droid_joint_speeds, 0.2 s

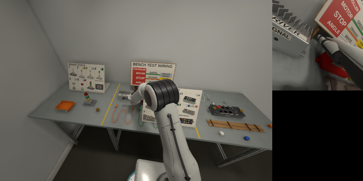R joints -28 38 104 -109 37 114, 725 226 835, 25 -11 -96, 95 -16 26, 42, tips 79 148 105, 38 204 138, 6 217 144, -25 206 138, -57 175 120. Torso joints 504. Base. Head 8 41. Camera 25 170 1578, 75 11 -66, 14 -99 0

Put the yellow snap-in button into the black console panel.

[0.02, 0.02, -0.05, 0.03, -0.05, 0.01, 0.69, 0.000, 0.000, 0.000, 0.000, 0.000, 0.000, 0.000, 0.000, 0.000, 0.000, 0.000, 0.000, 0.000, 0.000, 0.000, 0.000, 0.000, 0.000, 0.00, 0.00, 0.00]
